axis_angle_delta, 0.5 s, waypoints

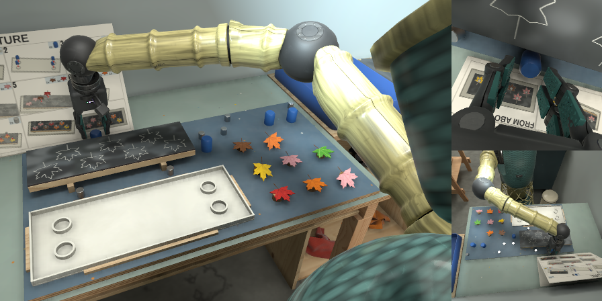R 909 152 64, 26 0 -96, 5 100 1, 46. Camera 26 230 649, 69 -37 -62, -44 -89 4

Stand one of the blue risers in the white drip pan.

position: -0.1 -0.1 -0.3; rotation: 0.09 -0.98 0.15 0.2; gripper: 2.2
